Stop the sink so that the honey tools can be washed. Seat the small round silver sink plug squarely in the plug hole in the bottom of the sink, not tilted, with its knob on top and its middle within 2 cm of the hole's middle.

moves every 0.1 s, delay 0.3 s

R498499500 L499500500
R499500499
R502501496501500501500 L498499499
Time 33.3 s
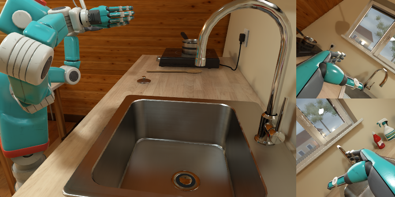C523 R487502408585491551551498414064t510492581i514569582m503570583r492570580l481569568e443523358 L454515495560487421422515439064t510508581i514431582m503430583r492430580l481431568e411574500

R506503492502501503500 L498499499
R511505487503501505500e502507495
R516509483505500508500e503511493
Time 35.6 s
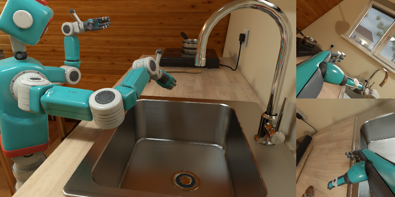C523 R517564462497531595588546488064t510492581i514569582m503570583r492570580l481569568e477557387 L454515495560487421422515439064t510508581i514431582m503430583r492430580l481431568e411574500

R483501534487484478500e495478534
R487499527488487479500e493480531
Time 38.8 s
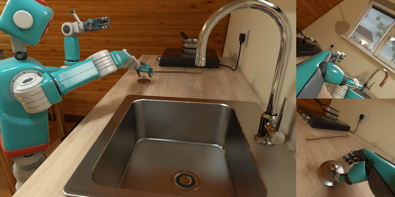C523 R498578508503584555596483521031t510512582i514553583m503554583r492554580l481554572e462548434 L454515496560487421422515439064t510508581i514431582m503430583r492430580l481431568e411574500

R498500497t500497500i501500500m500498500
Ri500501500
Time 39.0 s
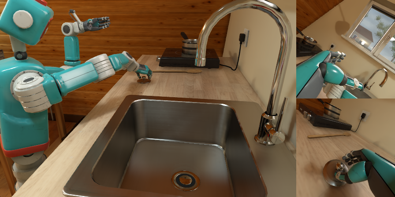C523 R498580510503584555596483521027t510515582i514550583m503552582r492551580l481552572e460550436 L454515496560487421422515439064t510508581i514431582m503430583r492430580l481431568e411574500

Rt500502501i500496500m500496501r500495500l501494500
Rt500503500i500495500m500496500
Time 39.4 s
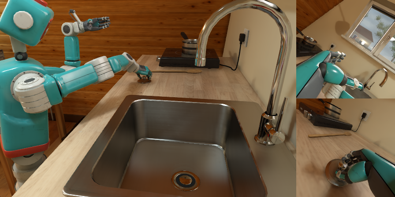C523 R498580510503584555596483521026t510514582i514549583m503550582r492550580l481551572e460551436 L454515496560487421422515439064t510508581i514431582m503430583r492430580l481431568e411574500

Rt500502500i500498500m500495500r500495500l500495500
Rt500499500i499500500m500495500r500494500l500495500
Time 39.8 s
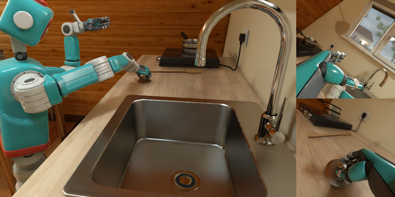C523 R498580510503584555596483521017t510517582i514544583m503545583r492544581l482544572e460551436 L454515496560487421422515439064t510508581i514431582m503430583r492430580l481431568e411574500

Rt501516495i500492498m500498499
Rt501517495i499491498m500496499
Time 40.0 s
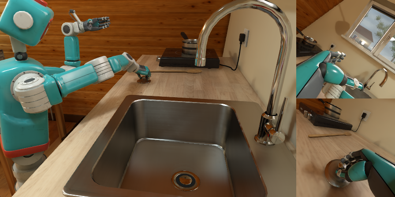C523 R498580510503584555596483521018t510516582i514544583m503543583r492539581l482540572e460551436 L454515496560487421422515439064t510508581i514431582m503430583r492430580l481431568e411574500

R498496496i499490497
R498492496m500494498
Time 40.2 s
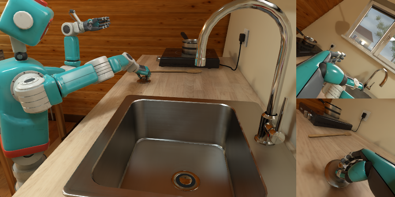C523 R498580510503584555596483521016t510518582i514543583m503544582r492538581l482539572e460551436 L454515496560487421422515439064t510508581i514431582m503430583r492430580l481431568e411574500

R498485496t502514495
R499477494e501495499
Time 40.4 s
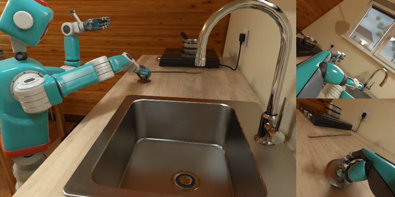C523 R498580510503584555596483521014t510520581i514543583m502544583r492538581l482539572e460550436 L454515496560487421422515439064t510508581i514431582m503430583r492430580l481431568e411574500

R500474491e504495497
R501476487e507494492
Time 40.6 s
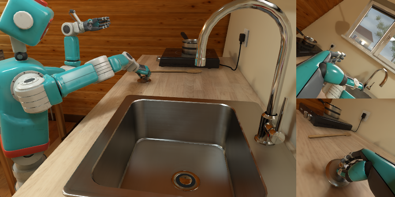C523 R498578510503584555596483521014t510520582i514543583m502544583r492538581l482539572e460549436 L454515496560487421422515439064t510508581i514431582m503430583r492430580l481431568e411574500

R500482488
hold
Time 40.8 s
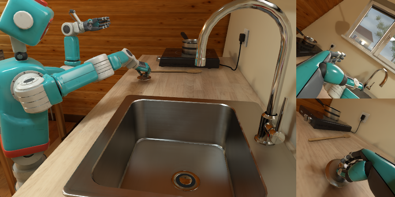C523 R498572509503584555596483521014t510520582i514543583m502544583r492538581l482539572e461547434 L454515496560487421422515439064t510508581i514431582m503430583r492430580l481431568e411574500

hold
hold
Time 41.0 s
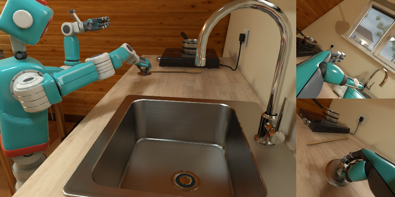C523 R498569508503584555596483521014t510520582i514543583m502544583r492538581l482539572e463546432 L454515496560487421422515439064t510508581i514431582m503430583r492430580l481431568e411574500

R500499496500501500500
R506498490500503500500
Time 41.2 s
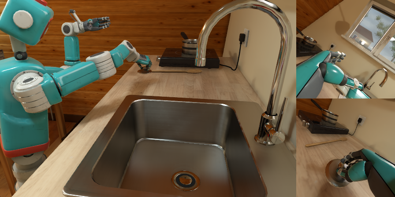C523 R499567507503584555596483521014t510520582i514543583m502544583r492538581l482539572e463545432 L454515496560487421422515439064t510508581i514431582m503430583r492430580l481431568e411574500

R517497480499507500500
R530495466498512500500
R541493451498516500500
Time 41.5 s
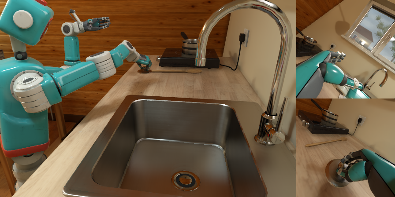C523 R499567507504584555597483520014t510520582i514543583m502544583r492538581l482539572e463545431 L454515496560487421422515439064t510508581i514431582m503430583r492430580l481431568e411574500

R549493436497521500500
R552493421497525501500e517492464
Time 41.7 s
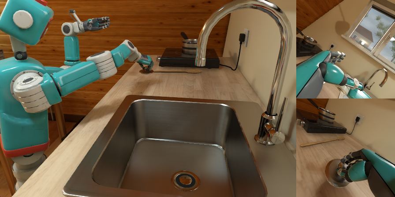C523 R504567502507584553598483514014t510520582i514543583m502544583r492538581l482539572e466544428 L454515496560487421422515439064t510508581i514431582m503430583r492430580l481431568e411574500

R551495408497529501500e514490457
R545498396496532502500
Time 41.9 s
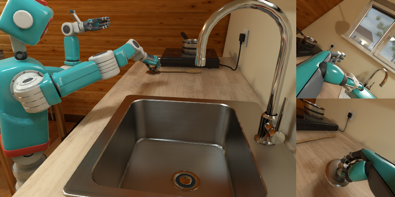C523 R517565488516586549599483497014t510520582i514543583m502544583r492538581l482539572e470543421 L454515496560487421422515439064t510508581i514431582m503430583r492430580l481431568e411574500

R536503390496533502500
R524509389496533503500t500514496m501494498
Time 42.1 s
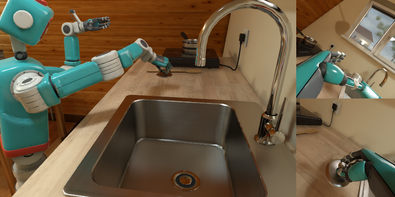C523 R526564474522586545597484483014t510520582i514543583m502544583r492538581l482539572e473540411 L454515496560487421422515439064t510508581i514431582m503430583r492430580l481431568e411574500

R512515393497532503500e498503451
R501520401497529503500e494505454
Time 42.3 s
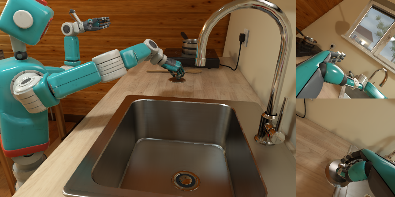C523 R535564452531588537591485461014t510520582i514543583m502544583r492538581l482539572e475539400 L454515495560487421422515439064t510508581i514431582m503430583r492430580l481431568e411574500

R491523414498526503500e492509459
R486524429498523503500t502515495e491510467
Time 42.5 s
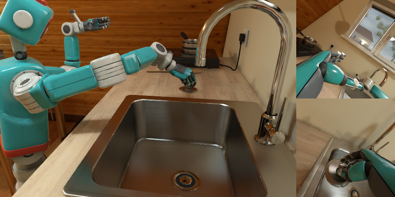C523 R540566428536589527579486441014t510519582i514543583m502544583r492538581l482539572e474540388 L454515495560487421422515439064t510508581i514431582m503430583r492430580l481431568e411574500

R484522445498519502500
R485518461499514502500
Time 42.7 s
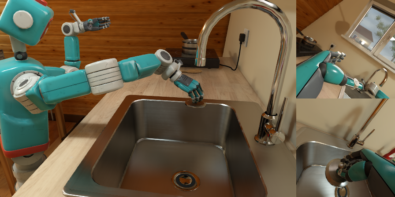C523 R540571408538591518566486426014t509519582i514542583m503544583r492538581l482539572e472542378 L454515495560488421422515439064t510508581i514431582m503430583r492430580l481431568e411574500

R488512476499508501500
R493505489499504501500t503515495
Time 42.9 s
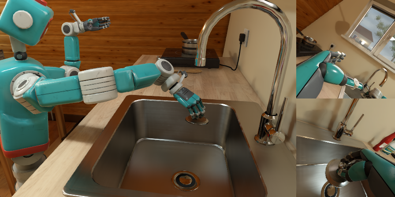C523 R537578391539592509552487415014t509519582i514542583m503544583r492538581l482539572e470544372 L454515495560488421422515439064t510508581i514431582m503430583r492430580l481431568e411574500

hold
R498499500
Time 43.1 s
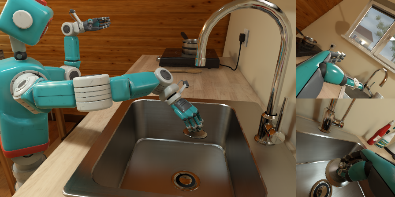C523 R535580387538592507547487412014t509519582i514542583m503544583r492538581l482539572e469546368 L454515495560488421422515439064t510508581i514431582m503430583r492430580l481431568e411574500

hold
hold
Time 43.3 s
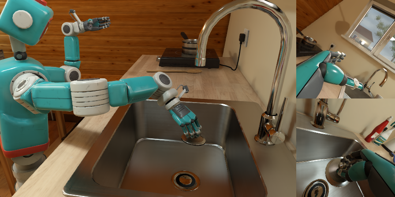C523 R534581385538592505545487412014t509519582i514542583m503544583r492538581l482539572e468546368 L454515495560488421422515439064t510508581i514431582m503430583r492430580l481431568e411574500

hold
hold
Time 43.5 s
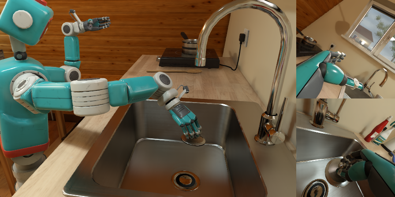C523 R534581385538592505545487412014t510519582i514542583m503544583r492538581l482539572e468546368 L454515495560488421422515439064t510508581i514431582m503430583r492430580l481431568e411574500

R498498501
R498497502
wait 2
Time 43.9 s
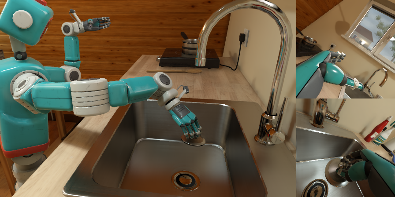C523 R534581385538592505545487412014t510519582i514542583m503544583r492538581l482539572e468546368 L454515495560488421422515439064t510508581i514431582m503430583r492430580l481431568e411574500

hold
R496511503
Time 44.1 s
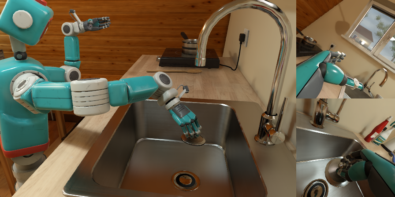C523 R534581385538592505545487412014t510519582i514542583m503544583r492538581l482539572e469546368 L454515495560488421422515439064t510508581i514431582m503430583r492430580l481431568e411574500

R495523507501500499500
R495534509e506516505
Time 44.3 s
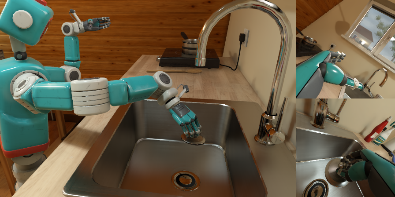C523 R534581385538592505545487412014t510519582i514542583m503544583r492538581l482539572e469546368 L454515495560488421422515439064t510508581i514431582m503430583r492430580l481431568e411574500

R495542509501500499500e508520508
R494546507500500498500e508518512
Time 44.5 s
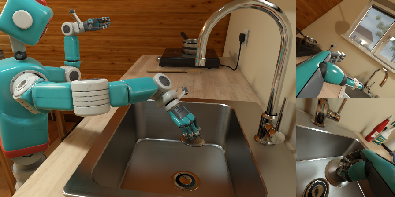C523 R533586387538592506545487412014t510519582i514542583m503544583r492538581l482539572e469547369 L454515495560488421422515439064t510508581i514431582m503430583r492430580l481431568e411574500

R495545507500500498500e508517515
R496542505501500499500t503515494m500495498e508515516
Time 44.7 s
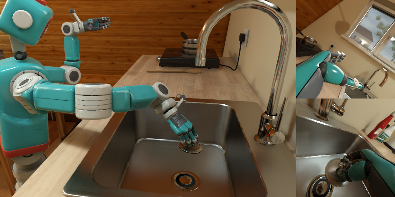C523 R533595389539592506545487412014t510519582i514542583m503544583r492538581l482539572e470552370 L454515495560488421422515439064t510508581i514431582m503430583r492430580l481431568e411574500

R496538503501500499500e507514516
R497530502
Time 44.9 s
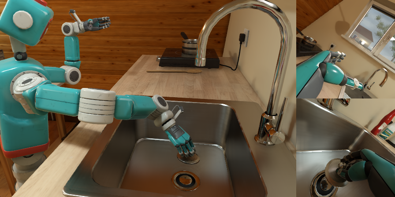C523 R532607390540591506545487411014t510519582i514542583m503544583r492538581l482539572e472555372 L454515495560488421422515439064t510508581i514431582m503430583r492430580l481431568e411574500

R498523501
R498517500
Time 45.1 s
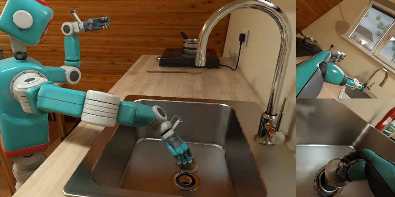C523 R532613391541591507545487411014t511519582i514542583m503543583r492538581l482539572e473558375 L454515495560488421422515439064t510508581i514431582m503430583r492430580l481431568e411574500

R498513500
R498510500
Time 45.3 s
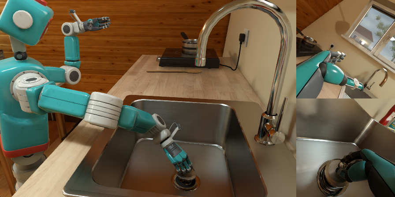C523 R532618391541591507544487411014t511519582i514543583m503543583r492538581l482539572e474560377 L454515495560488421422515439064t510508581i514431582m503430583r492430580l481431568e411574500

R499509500t501515495
R499508500
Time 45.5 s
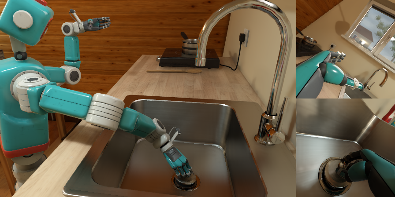C523 R532622391541591507545487411014t511519582i514543583m503543583r492538581l482539572e474562378 L454515495560488421422515439064t510508581i514431582m503430583r492430580l481431568e411574500

R499509500t499514496i499490497
hold
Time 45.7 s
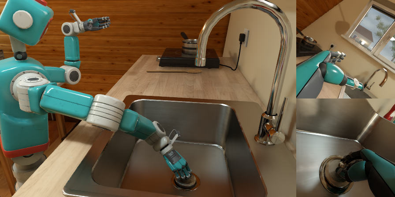C523 R532623391541591507545487412013t512520581i514542583m503543582r492538580l482539572e474563379 L454515495560487421422515439064t510508581i514431582m503430583r492430580l481431568e411574500

Rt500514495i500492497m500498499
R499506499
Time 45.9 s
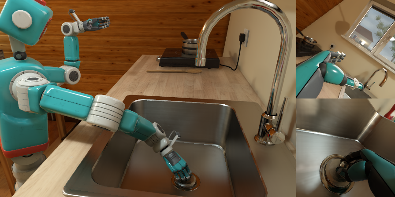C523 R532624391541591506545486412011t512521581i514542583m503541582r492538579l482539572e474564380 L454515495560487421422515439064t510508581i514431582m503430583r492430580l481431568e411574500

hold
hold
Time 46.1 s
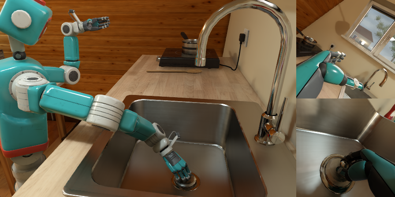C523 R532624391541591506545486412010t512521581i514542583m503541582r492538578l482539572e475564380 L454515496560487421422515439064t510508581i514431582m503430583r492430580l481431568e411574500

R499507499
R499508499
hold
R499508499
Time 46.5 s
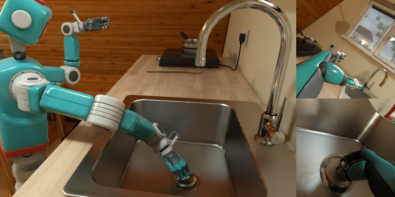C523 R532624391541591506545486412009t512522581i515541582m503541582r492539578l482539572e475564380 L454515496560487421422515439064t510508581i514431582m503430583r492430580l481431568e411574500

hold
hold
R499509499
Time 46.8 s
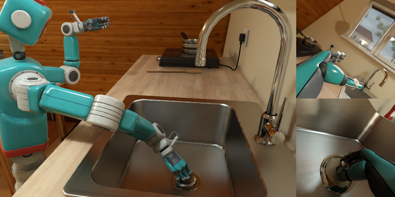C523 R532624391541591506545485412009t512522581i515541582m503540581r492539578l482539572e475564381 L454515496560487421422515439064t510508581i514431582m503430583r492430580l481431568e411574500

R499511499
hold
Rt500509497i499494499r500498501
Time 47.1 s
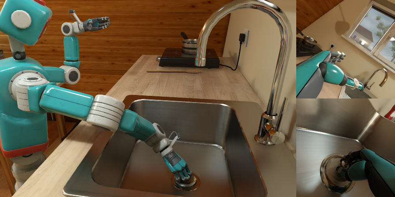C523 R532625391541591506545485412009t512522581i515541582m503540581r493539577l482539572e475564381 L454515496560487421422515439064t510508581i514431582m503430583r492430580l481431568e411574500

R499508499t500503499i500498500r500499501
R499505499t500499500i500501500m500501500r500501501l500501500
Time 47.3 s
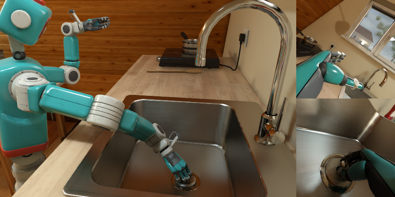C523 R532625391541591506545485412009t512522581i515541582m503540581r493539577l482539572e475564381 L454515496560487421422515439064t510508581i514431582m503430583r492430580l481431568e411574500

R499502499t500496500i500503499m500503500r500503501l500504500
R499499499t500494501i500505500m500506501r500505501l500506500
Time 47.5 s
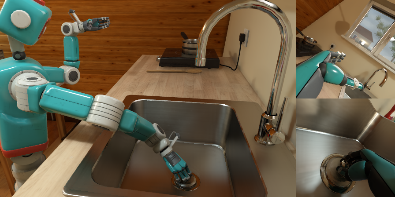C523 R532625391541591506545485412009t512522581i515541583m503540581r493539577l482539572e475564381 L454515496560487421422515439064t510508581i514431582m503430583r492430580l481431568e411574500

R499493499t499489501i500509500m500511502r499509503l499512500
R498485499t498487501i499507500m500511502r499512504l500509500
